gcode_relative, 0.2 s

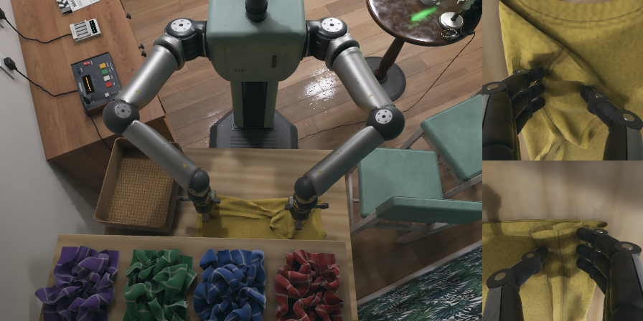R 544 -176 763, -2 0 -100, -100 0 2, 35, tips 0 -27 145, 23 25 147, 0 25 146, -23 25 146. L 565 161 762, -1 1 -100, 100 0 -1, 45, tips 0 33 145, 23 -30 146, 0 -31 147, -23 -30 147. Base. Camera 852 -10 2008, -38 -3 -93, -2 100 -3

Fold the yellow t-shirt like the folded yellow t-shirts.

T1 G91 G1 X0.1 Y-0.1 Z-0.7 A0.0 B0.0 C0.0 S35.3
T2 G91 G1 X-0.8 Y-0.2 Z-1.9 A0.0 B0.0 C0.0 S44.9
